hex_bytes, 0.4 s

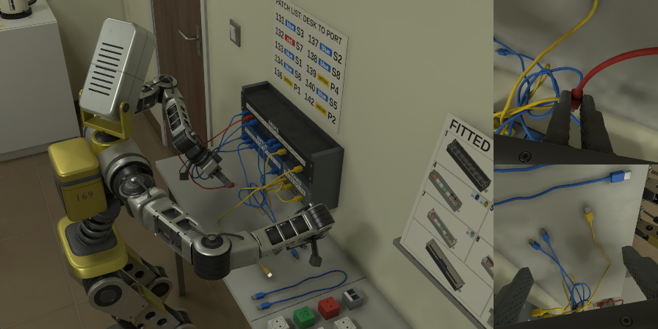R 125 1060 1130, -22 85 48, -90 0 -43, 100. L -70 1106 1479, 62 78 1, -32 24 92, 12. Base. Camera 1245, 0 57 82, 100 0 0

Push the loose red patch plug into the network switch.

8008008008008008001805B068A742B4C7A13F1FFF800800800
